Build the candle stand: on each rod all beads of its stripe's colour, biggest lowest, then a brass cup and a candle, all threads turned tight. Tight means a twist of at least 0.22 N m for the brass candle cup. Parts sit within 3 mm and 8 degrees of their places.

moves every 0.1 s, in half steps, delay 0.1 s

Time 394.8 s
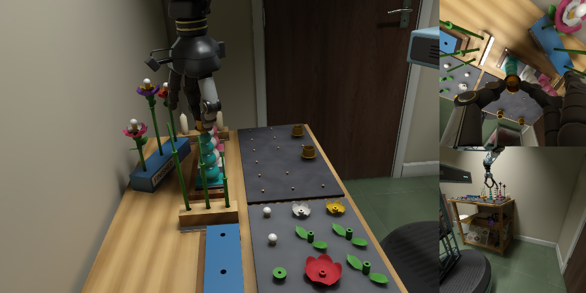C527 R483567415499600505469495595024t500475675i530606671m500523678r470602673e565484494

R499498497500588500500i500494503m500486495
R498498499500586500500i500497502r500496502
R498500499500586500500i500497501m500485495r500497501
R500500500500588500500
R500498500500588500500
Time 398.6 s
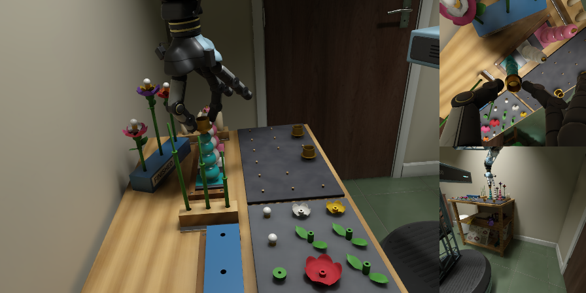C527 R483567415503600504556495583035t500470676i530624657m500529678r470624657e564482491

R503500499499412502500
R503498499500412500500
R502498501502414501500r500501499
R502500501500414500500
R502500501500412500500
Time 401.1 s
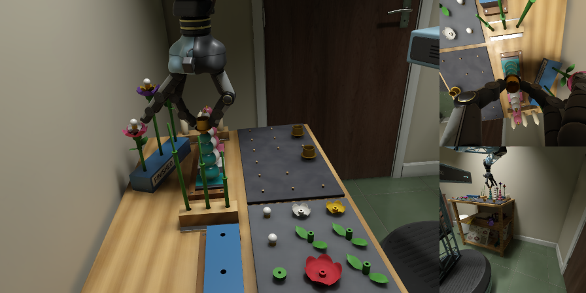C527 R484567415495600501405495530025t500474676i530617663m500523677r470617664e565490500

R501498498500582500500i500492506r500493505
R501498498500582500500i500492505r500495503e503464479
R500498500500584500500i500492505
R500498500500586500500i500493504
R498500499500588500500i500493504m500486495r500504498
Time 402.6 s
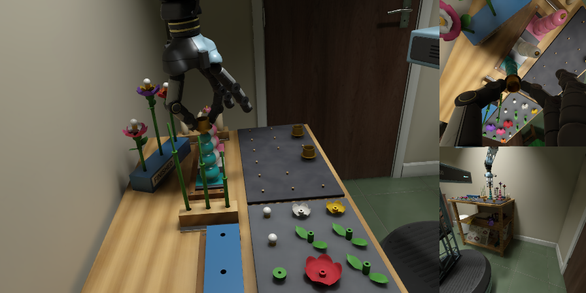C527 R483568415505600502591495541024t500476675i530594677m500524678r470602674e566473487

R500498500500592500500
R500498500498592499500
R500498500500590500500
R500498500500590500500
R500498500500592500500
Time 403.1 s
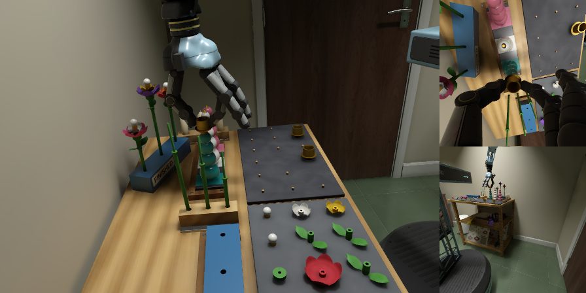C527 R483568415505600498591495460024t500476675i530594677m500524678r470601674e568467485

R500498500499586502500
R500498500499554502500
R500498500500520500500
hold
hold
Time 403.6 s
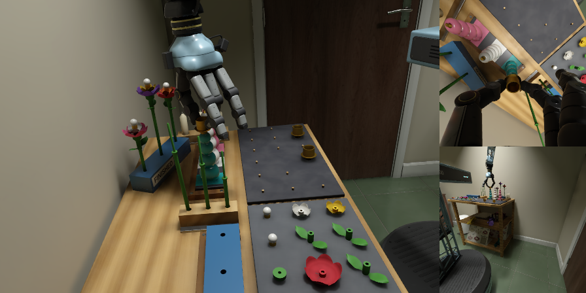C527 R483568415504600496567495426024t500475676i530594677m500524678r470601674e570463484

Rt500506498m500488496
Rt500502499m500496499
R498498499499496502500t500499500m500501500
hold
R500500500500496500500t500499500
R500500500500490500500t500499500m500500499
R500500500500462500500t500497500m500502500
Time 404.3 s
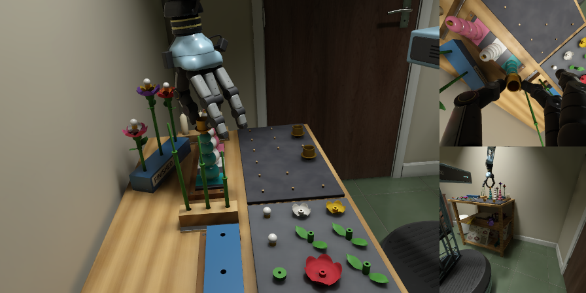C527 R483567415504600496569495428028t500474676i530594677m500526678r470601674e569464484

R500500500500430500500t500496500m500503500
R501500498500412500500t500497500
R501500498500410500500t500498500i500515492m500501500r500511493
R500498500502412501500t500498500i500522487r500514491
R500500500502412501500i500523486r500514491
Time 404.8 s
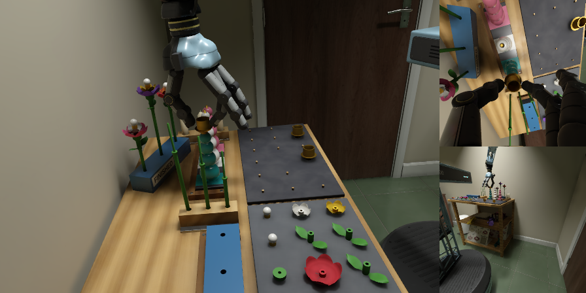C527 R483567415505600499599495486034t500470676i530602673m500529678r470606671e567470486

R501500498500410500500t500499500i500515489r500512491
R501500498500408500500i500509492r500508493
R503500499500408500500i500506495
R504500497500410500500r500505496
R504498497499410502500r500506494
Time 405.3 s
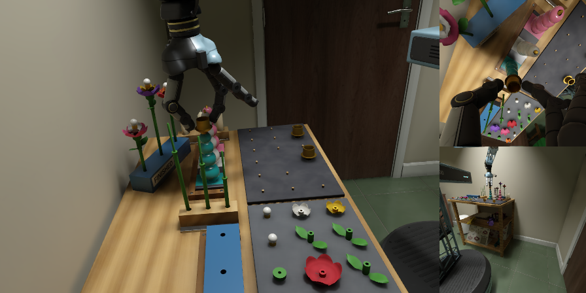C527 R483567415504600503577495564035t500469676i530624658m500529678r470618663e566475488

R503500499499410502500
R502500501500410500500
R503500499500410500500r500503497
R503500499500412500500r500503497
R502498501500412500500r500503497
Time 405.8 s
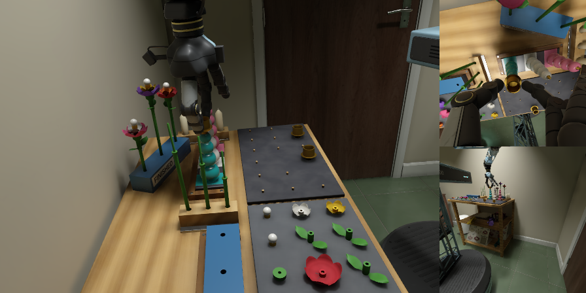C527 R483568415500600505505495600035t500469676i530625657m500529678r470619662e565479492

R502500501500412500500r500503497
R502500501500412500500r500503497
R504498502500414500500
R502498501499416502500r500505496
R502500501499416502500r500506495
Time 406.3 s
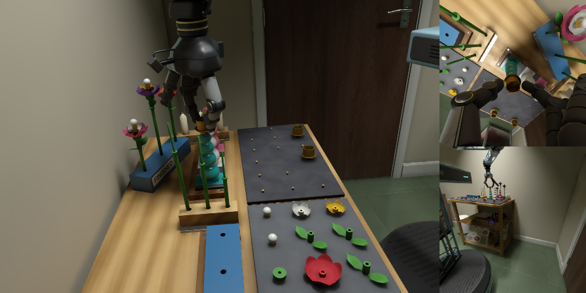C527 R484567415497600504432495573035t500469676i530624657m500529678r470616665e566482496

R502500501500416500500r500505496
R502500501500416500500r500505496
R501500503500420500500r500505496
R501500503500450500500r500505496
R502500501500482500500
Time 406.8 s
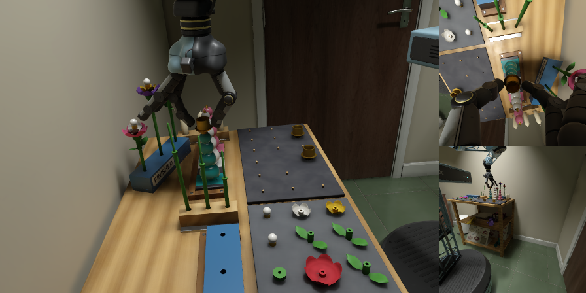C527 R484567415495600500400495508035t500469676i530624657m500529678r470622659e566486500

hold
R500498500
R500498500t500502500m500498500
Rt500505500m500494500
R503498499500502500500t500508500m500491500
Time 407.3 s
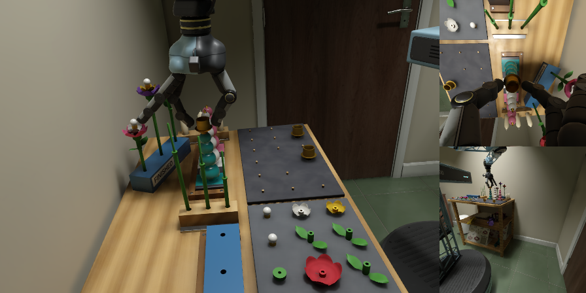C527 R484567415495600500400495505034t500470676i530624657m500528678r470623659e566486500

Rt500510500m500490500
R500500500500502500500t500502499m500496498r500501499
R500500500t500505498i500496503m500490496r500498502
R500500500500508500500t500508496i500492507m500485493r500494505
R500500500500536500500i500492506m500486495r500491507
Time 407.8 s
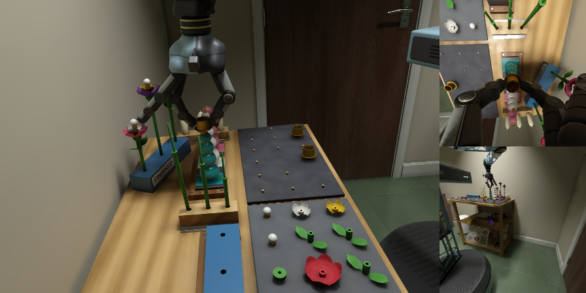C527 R484567415495600500400495507025t500474676i530622659m500523678r470621660e566486500

R501498498500566500500t500510497i500492506m500485495r500491507
R501498498500580500500i500492506r500494504e498488486
R501498498500584500500i500492505r500497502
R500498500500586500500i500492505
R499498497500586500500i500492505r500501499
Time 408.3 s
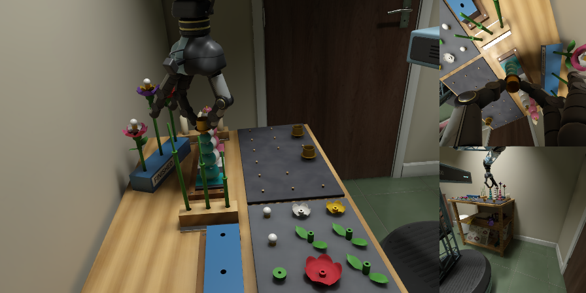C527 R484568415496600503423495564024t500475675i530609669m500523678r470606671e566482496

R499498497500586500500i500492505
R501498498500586500500
R498498499500588500500
R498498499500588500500
R498498499500588500500
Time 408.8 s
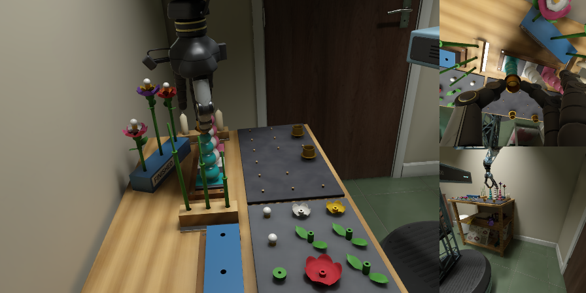C527 R483568415500600505492495600024t500476676i530600674m500523678r470603673e565479491

R498498499500590500500
R498498499500592500500
R498498499500592500500
R498498499500590500500
R498498499500590500500
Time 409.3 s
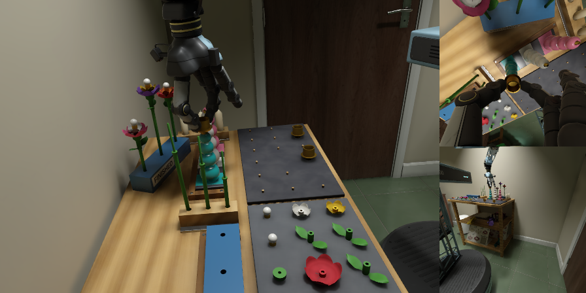C527 R483568415504600504568494573024t500476675i530600675m500523678r470603674e566475488

R498498499499592502500e506474487
R500498500499592502500
R500498500500590500500
R497498501500590500500
R500498500500592500500
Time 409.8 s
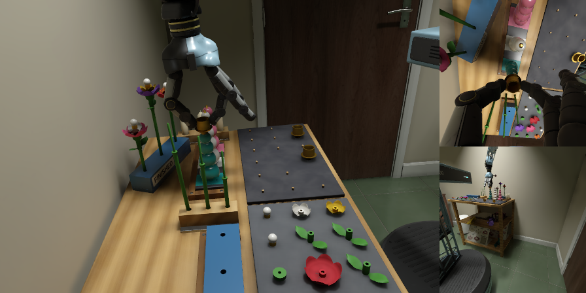C527 R483568415505600500600495499024t500476675i530600675m500524678r470603674e567469485

R500500500499592502500
R500498500499592502500
R500498500498582499500
R500500500498550499500
R500498500500518500500
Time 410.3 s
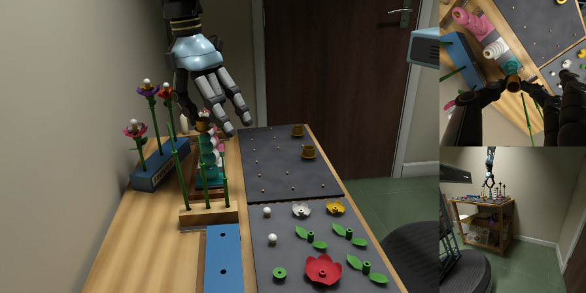C527 R483568415504600496570494428024t500476676i530600675m500524678r470603674e570463484

hold
hold
Rt500506498m500488496r500504498
Rt500502499m500496499r500501499
R498498499499496502500t500499500m500501500r500499500
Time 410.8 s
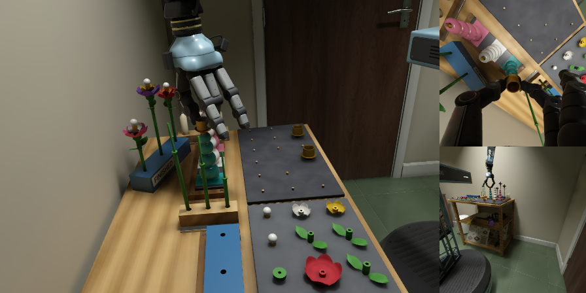C527 R483568415504600496567495426024t500475676i530600675m500524678r470604673e570463484

Rr500499501
R500500500500496500500t500499500r500496502
R500500500500490500500t500499500m500500499
R500500500500460500500t500496500i500503498m500503500r500501500
R500500500500428500500t500495500m500504500r500502499
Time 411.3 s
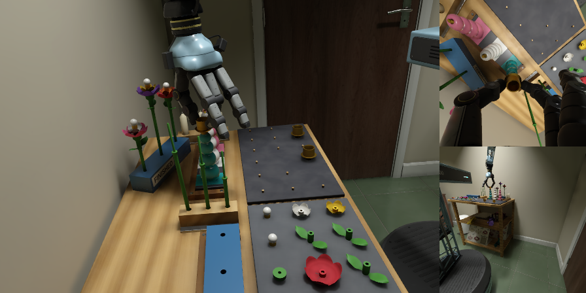C527 R483567415504600496576495436029t500474676i530600674m500527678r470600675e569464485

R501500498500414500500t500496500e487534513
R501500498500412500500i500509494m500501500r500510493
R500500500500412500500i500515490r500514490
R501500498500410500500i500516489r500518487
R501500498499410502500i500513491r500514490
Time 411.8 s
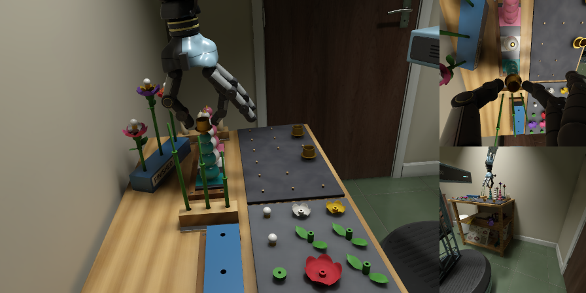C527 R483567415506600500599494511036t500470676i530615665m500529678r470615665e566472487

R501500498499412502500i500508493r500509493
R503500499502412501500i500505496r500504496
R502498496502412501500i500503497
R504500497500412500500r500502498
R503500499500412500500r500503497
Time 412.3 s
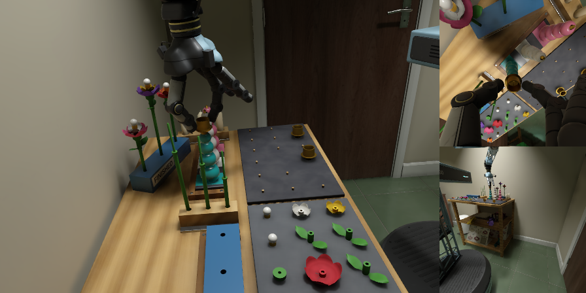C527 R483567415503600504560495580036t500470676i530622659m500529678r470620661e565476489

R502500501500412500500r500503497
R503498499500412500500i500503497r500505496
R502500501500412500500i500503497r500503497
R502500501499412502500i500503497
R503500499500412500500i500503497r500505496
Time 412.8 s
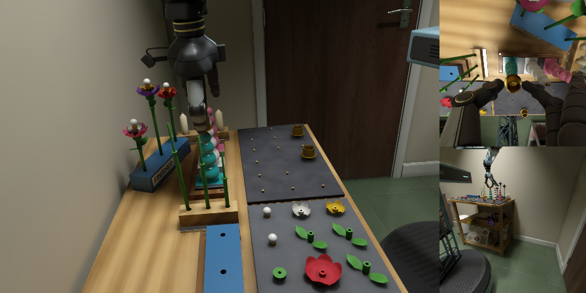C527 R483568415499600505483495598036t500470676i530618663m500529678r470620661e565480492

R504498500500414500500i500506494r500503497
R502500501500416500500
R501500503500416500500r500505496
R502500501500414500500r500503497
R502498501500414500500
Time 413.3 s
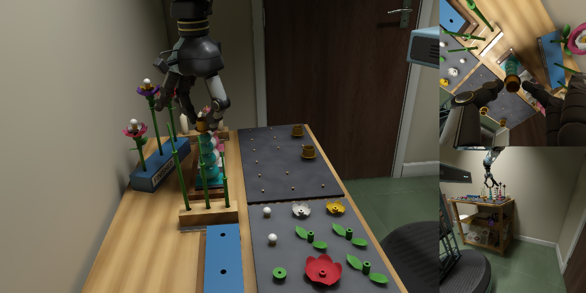C527 R484568415496600503418495557036t500470676i530619662m500529678r470621660e565483497

R501498503499416502500r500505496
R501500503500418500500r500503497
R502500501500420500500
R502500501500446500500r500505496
R502500501500478500500r500503497
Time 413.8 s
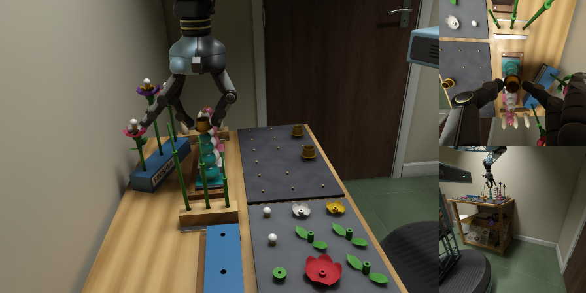C527 R484568415495600500400495492036t500470676i530619662m500529678r470619662e566487501

hold
Rr500505496
Rt500501500m500498500r500505495
Rt500504500m500495500
Rt500508500m500492500
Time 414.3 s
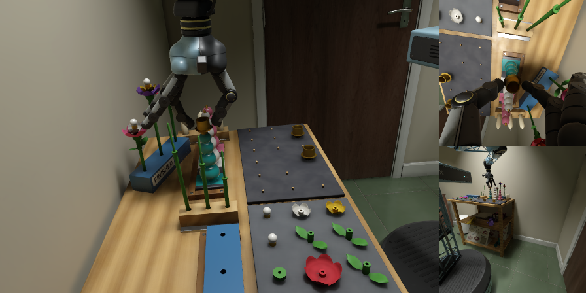C527 R484568415495600500401495491033t500471676i530619662m500528678r470620661e566487501

R500498500500502500500t500510500m500489500
Rt500505500m500494500
R500500500500502500500t500505498i500505496m500490496r500504496
R500500500500502500500t500513494i500502499m500477490r500501499
R502500501500502500500t500521490i500497502m500467483r500497502
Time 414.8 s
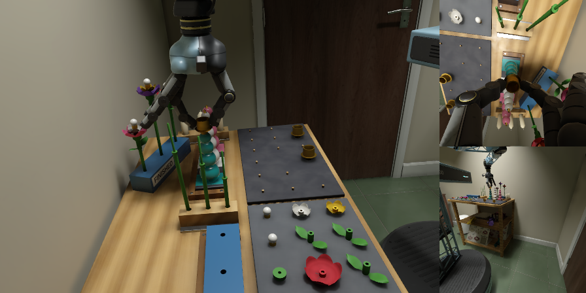C527 R484568415495600500400495492024t500475676i530621661m500522678r470618663e566487500

R502500501500504500500i500492506r500495504
R502498501500530500500t500522491i500492506m500467484r500495504
R500498500500562500500i500492506r500497502
R501498498500580500500i500492505r500498501
R501498498500584500500i500492505r500498501
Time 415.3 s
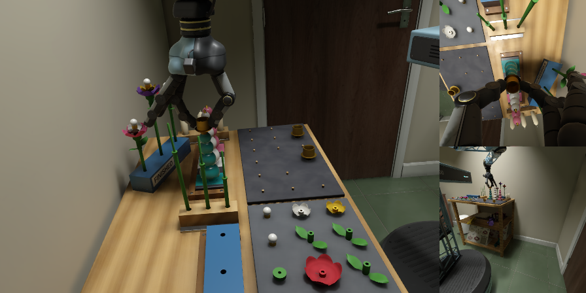C527 R484568415495600502405495529022t500476675i530609669m500522678r470609669e566485498

R501498498500584500500i500493504r500496502e501474480
R501498498500586500500i500493504r500495503
R501498498500586500500r500494503
R501498498500586500500i500496502r500494503
R501498498500588500500
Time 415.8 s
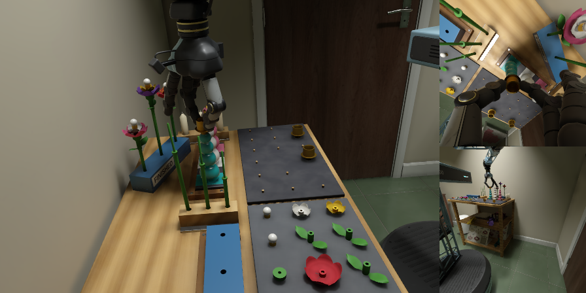C527 R483568415498600505453495588022t500476675i530600674m500522678r470602673e566479493

R500498500500588500500i500497501r500495502
R498498499500588500500
R499498497500588500500i500497501r500495502
R499498497500590500500
R498498499499592502500
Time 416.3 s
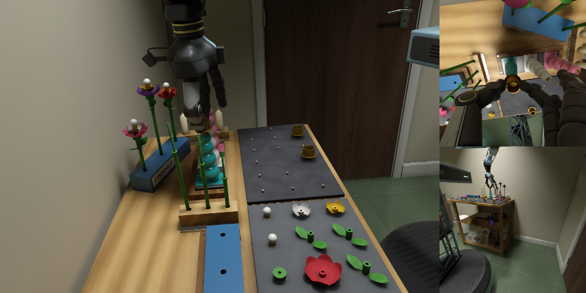C527 R483568415502600505532494595022t500476675i530596676m500523678r470596676e565476489

R498498499499592502500
R498498499500590500500
R498498499498590499500
R498496499500590500500
R500498500500592500500
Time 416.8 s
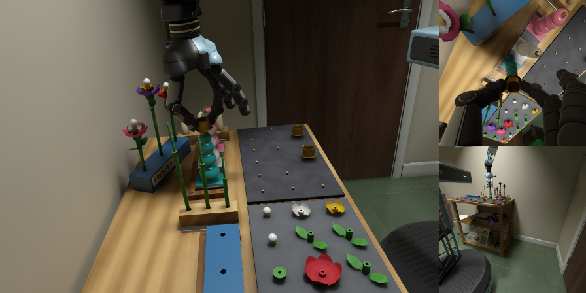C527 R483568415505600502591495540022t500476675i530596676m500523678r470595676e566472486

R498498499500592500500
R498496499499586502500
R498498499499572502500
R500498500499556502500
R500498500500540500500
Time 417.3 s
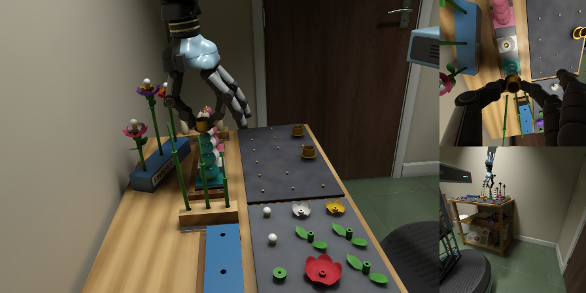C527 R483568415505600499596495472022t500476675i530596676m500523678r470595676e568467485

R498498499500528500500
R498496499499518502500
R498496499499510502500
hold
hold
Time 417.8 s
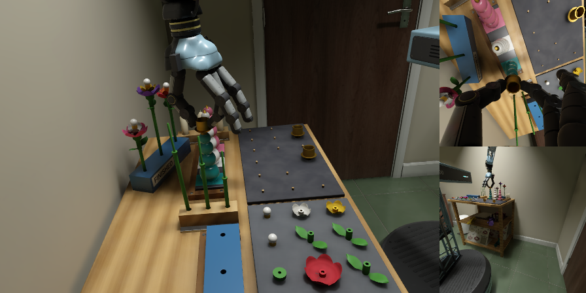C527 R483568415505600498591495459023t500476675i530596676m500523678r470595676e568466485

R500498500500522500500
R500498500500542500500
R500498500500542500500
R498498499499532502500
R498496499499522502500
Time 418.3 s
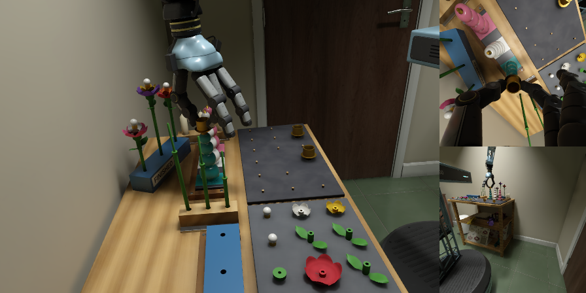C527 R483568415504600497578495437023t500476675i530596676m500523678r470595676e569464484

R498496499500514500500
R497498496500506500500
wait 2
Rt500511497m500482494
Rt500499500m500499500
Rm500501500
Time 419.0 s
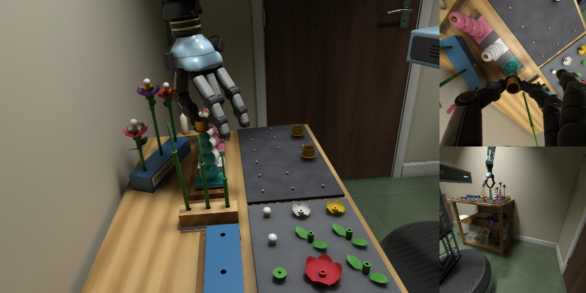C527 R483568416504600496574495433024t500475676i530596676m500523678r470595676e569464484

hold
Rt500500499m500500499
Rt500499499
Rt500495500i500502499m500503500r500502499
Rt500492500i500515492m500506499r500515492
Rt500494501i500517491m500505500r500517491
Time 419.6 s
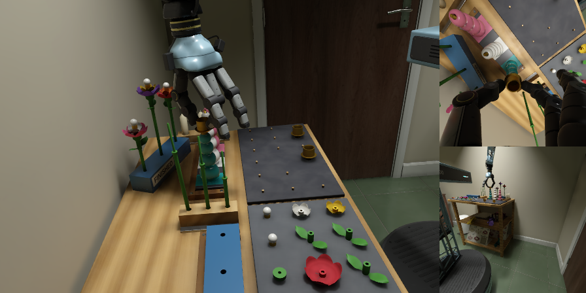C527 R483568415504600496574495433034t500471675i530600674m500528678r470599674e569464484

Ri500516490m500503500r500516490
Ri500514489r500515489
Ri500512490r500513490
Ri500509493m500499500
Ri500505496r500505496
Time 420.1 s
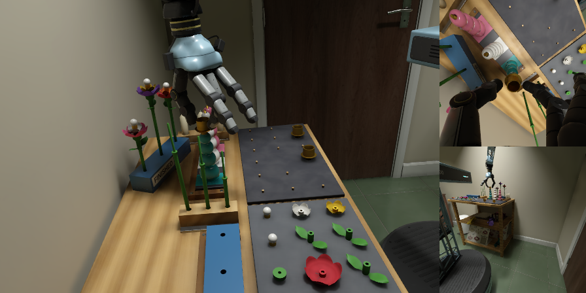C527 R483568415504600496574495433040t500467676i530623659m500531678r470622659e569464484

hold
R502500501t500503500m500497500
R504500502500502500500t500507500m500494500
Rt500510500m500491500
Rt500512500m500489500
R500498500500502500500t500501499i500500501m500496498r500499501
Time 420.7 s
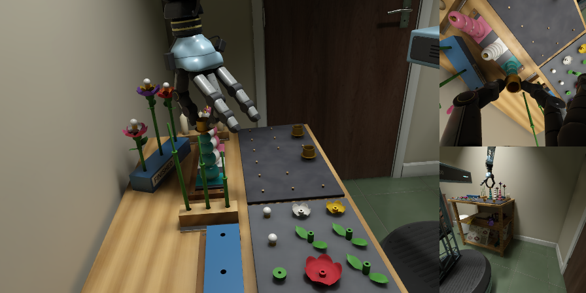C527 R483568415504600496573495432026t500475676i530624657m500525679r470624657e569463484

Rt500507497i500495504m500485494r500495504
R500500500500502500500t500515493i500493506m500473488r500493506
Rt500519492i500490508m500469486r500492506
R500498500500518500500t500520492i500494505m500467486r500492506e507488495
R502498501500548500500i500496503r500492506
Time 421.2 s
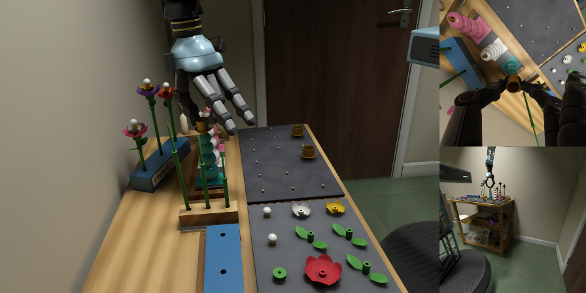C527 R483568415504600496569494428023t500476675i530611668m500523677r470616664e570463483

R502496501500554500500i500498501r500492505
R501496503500532500500i500498502r500492505
Ri500498501r500492505
Ri500497502r500492505
Ri500498501r500492505
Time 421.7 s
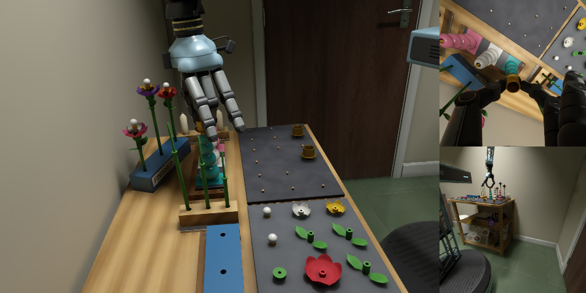C527 R484568415503600495550494413022t500476675i530606672m500523678r470604672e571460482

Rt500510497i500503498m500483494r500498501
R500498500500500500500t500499500i500505497m500499500r500505497
Rm500501500
hold
R502498501500500500500t500499500
